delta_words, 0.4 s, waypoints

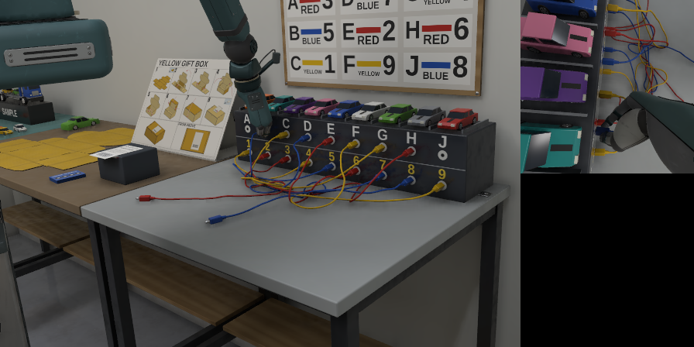R -15 304 1431, -1 66 76, 21 74 -64, 0, tips 9 41 123, 16 60 126, 7 45 63. Base. Camera 407, -2 28 96, 100 7 0

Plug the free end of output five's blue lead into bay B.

R right 1 down 1 away 2 tipaway 0t511527487i507466483m500500500 B500500500
